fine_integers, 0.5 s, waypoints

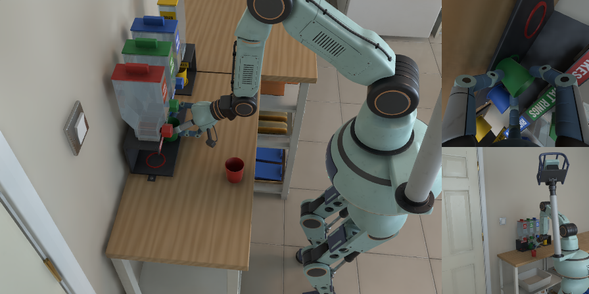R 560 -64 877, 84 0 -54, 54 0 84, 52, tips 0 -30 145, 33 16 146, -32 15 146. Base. Camera 317 843 1878, 7 -64 -76, -99 -10 -1
55950,-6388,87711,16146,16126,8863,5241,0,-2989,14470,3331,1601,14601,-3226,1548,14594,0,0,0

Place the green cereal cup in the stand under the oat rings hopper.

55961,-6375,87668,16179,16206,8810,6298,0,-3489,14468,3821,1832,14634,-3714,1779,14635,-44,23,2
